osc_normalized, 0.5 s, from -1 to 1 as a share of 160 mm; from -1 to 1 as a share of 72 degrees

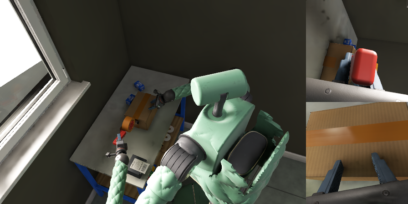R 665 -164 140, 63 37 -69, 50 -87 0, 55. L 615 209 195, 80 -56 -23, 9 -26 96, 22. Base. Camera -194 612 1597, 46 -43 -77, -74 -67 -7

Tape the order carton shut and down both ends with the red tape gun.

[0.000, 0.000, 0.000, 0.000, 0.000, 0.000, 0.00, 0.020, -0.056, -0.047, 0.051, 0.018, 0.002, 1.00, 0.001, 0.000, -0.001]
